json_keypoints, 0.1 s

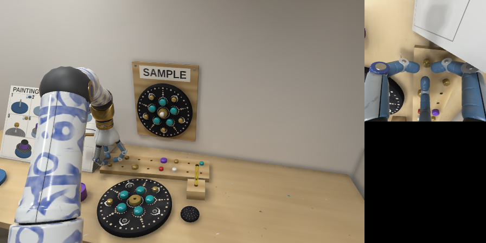R 530 282 840, -1 -1 -100, 99 -11 -1, 24, tips 0 -20 132, 17 10 132, -17 10 132. Base. Camera -44 -263 1377, 82 36 -44, 41 -91 1
{"arm": {"points": [530.7, 282.7, 959.7, 507.8, 284.6, 839.9, 551.3, 279.5, 839.5], "thumb": [0.0, -20.0, 132.3], "index": [17.5, 9.7, 132.1], "middle": [-17.1, 9.8, 132.2]}, "base": [0.0, 0.0, 0.000]}

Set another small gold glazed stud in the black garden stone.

{"arm": {"points": [532.3, 286.8, 958.4, 509.8, 288.9, 838.5, 553.5, 283.8, 838.3], "index": [17.0, 10.4, 132.3], "middle": [-17.5, 9.5, 132.3]}}
